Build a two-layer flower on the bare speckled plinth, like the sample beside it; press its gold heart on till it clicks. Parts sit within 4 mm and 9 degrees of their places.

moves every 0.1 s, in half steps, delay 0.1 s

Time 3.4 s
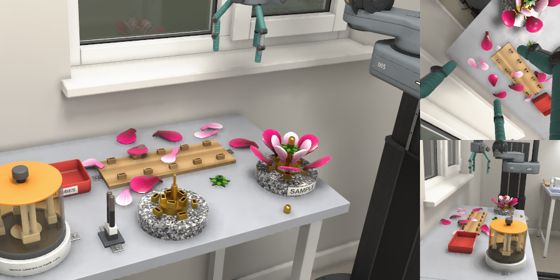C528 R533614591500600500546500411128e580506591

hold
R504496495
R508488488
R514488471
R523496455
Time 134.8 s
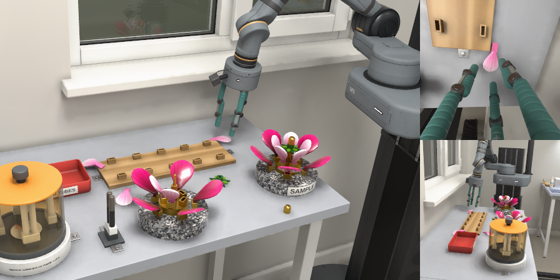C528 R529672598490599506406488531049e574555606

R506512496488526497500
R504508496494516498500
R500504498
hold
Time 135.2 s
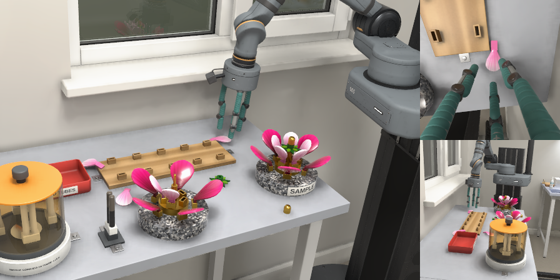C528 R530674597492600501412492547049e573556608

hold
R491514509500500498500
R481526515
R483530511
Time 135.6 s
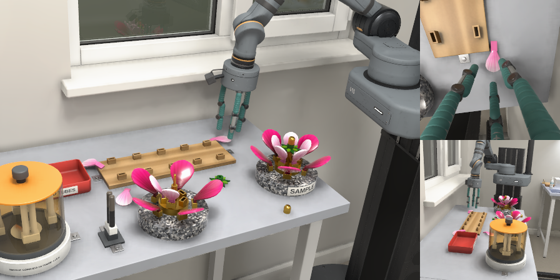C528 R529676599493600501412493547049e570559608

R492528505
R500520502
R500510500
hold
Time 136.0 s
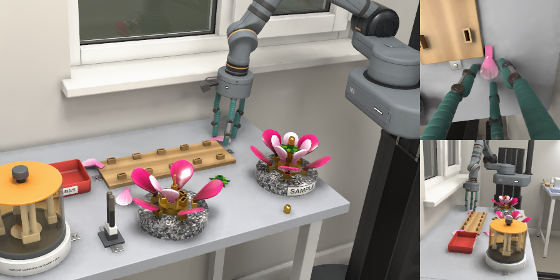C528 R527681600493600501412493547049e568562608

hold
R500502500500500500476
hold
hold
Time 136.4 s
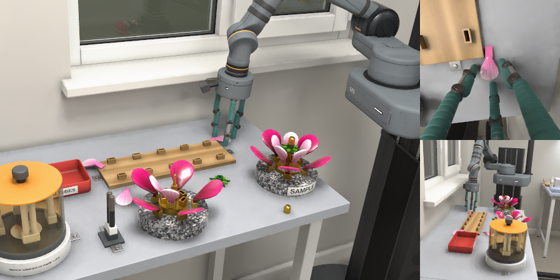C528 R527681600493600501412493547040e568562608

hold
hold
hold
R500500500
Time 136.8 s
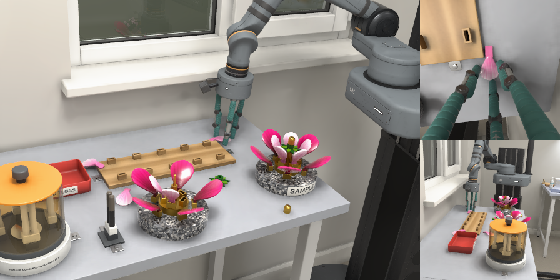C528 R527681600493600501412493547039e568562608

R500494500
R500486500
R500480500
R500478500
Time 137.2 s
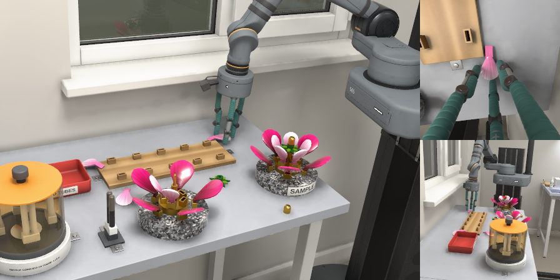C528 R527678600493600501412493547038e569560608

R500476500
R500478500
R500486500
hold
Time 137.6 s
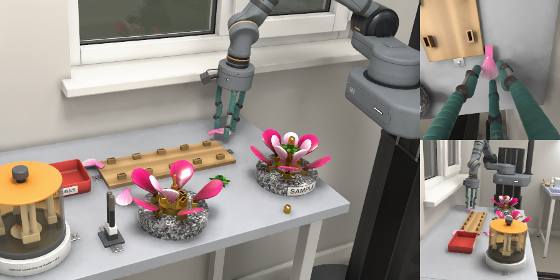C528 R527674600493600501412493547038e570557609

hold
hold
R497482492504494502500
R493466484510486503500
R492466475516478505500
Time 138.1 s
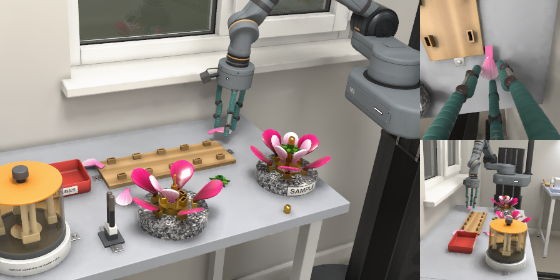C528 R526671598492600504410491542038e571555607

R488476473520472505500
R488482475522470505500
R488484475522470505500
R488486473522470503500
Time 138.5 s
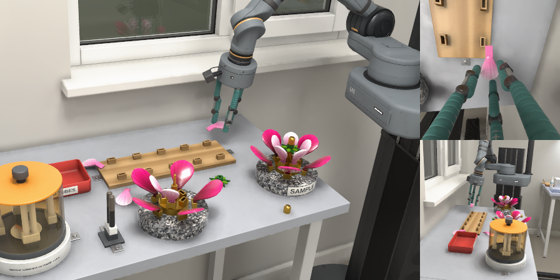C528 R524666592486598516403482519038e572553599

R488488475522470503500
R488490475524470502500
R489490477524472502500
R489490477524472502500
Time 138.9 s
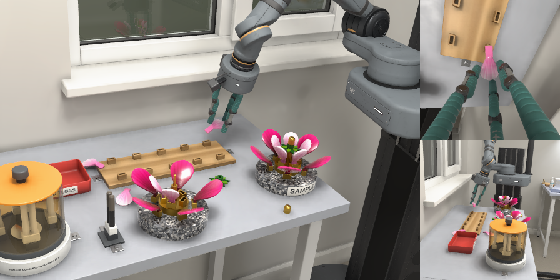C528 R521664587479593529402480494038e572554590

R489490477524472500500
R488492475526472498500
R488492475526474498500
R487494477526474496500
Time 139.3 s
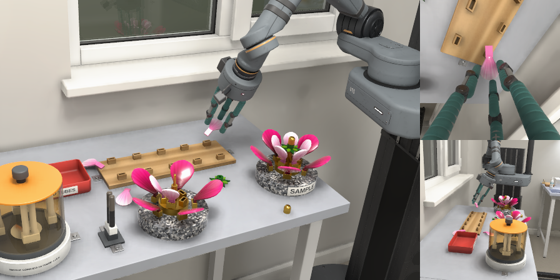C528 R518662582473587541406485471038e570557580

R489494477526474496500
R489494477526474496500
R488494475528476494500
R488494475529476492500
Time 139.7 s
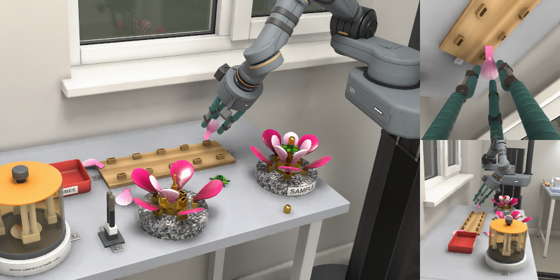C528 R516660577468579552413497451038e568561569

R488496475529478492500
R489496477529478492500
R489496477529478492500
R490498475529478490500
